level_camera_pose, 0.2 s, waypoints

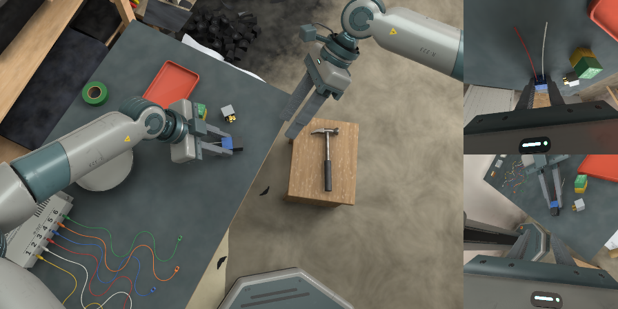R 130 766 300, -43 75 -51, -7 53 84, 55. L -12 860 282, 59 80 6, -10 0 99, 29. Camera 880, 0 96 29, 100 -1 0
R532692325457575449493553584055 L497715321559580506490500599029

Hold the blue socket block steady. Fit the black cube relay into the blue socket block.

R532692325458575449493553584055 L497715321559580506490500599050
